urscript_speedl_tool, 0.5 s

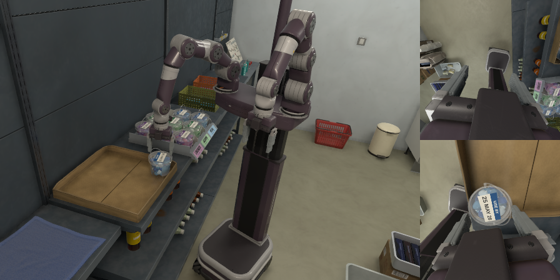R -170 771 1250, 0 100 -1, -99 0 14, 94. L 227 563 1008, 0 100 0, -79 0 61, 94. Base. Camera 905, 4 49 87, 100 -9 0

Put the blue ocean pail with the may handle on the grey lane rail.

speedl(in_tool([-0.001, 0.015, -0.014, 0.00, 0.00, 0.01]), a=5) # right
rq_move(155) # right
speedl(in_tool([0.001, -0.002, 0.001, 0.00, 0.00, 0.00]), a=5) # left
rq_move(0) # left
set_base([0.000, 0.000, 0.000])
